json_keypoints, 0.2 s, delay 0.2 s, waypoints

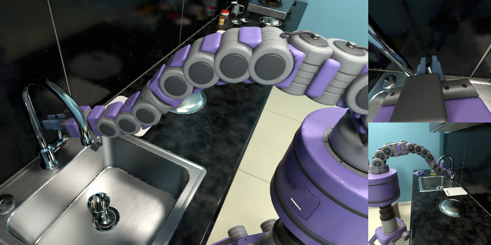R 814 -355 950, 88 -38 -28, -41 -91 -5, 16. Base. Camera 608 301 1517, -24 -71 -66, -97 23 10
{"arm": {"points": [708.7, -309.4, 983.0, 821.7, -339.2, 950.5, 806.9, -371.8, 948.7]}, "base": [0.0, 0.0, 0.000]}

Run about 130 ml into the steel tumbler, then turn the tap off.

{"arm": {"points": [693.5, -296.6, 960.3, 806.3, -337.3, 949.6, 798.0, -355.5, 949.6]}, "base": [0.3, 0.0, 0.000]}
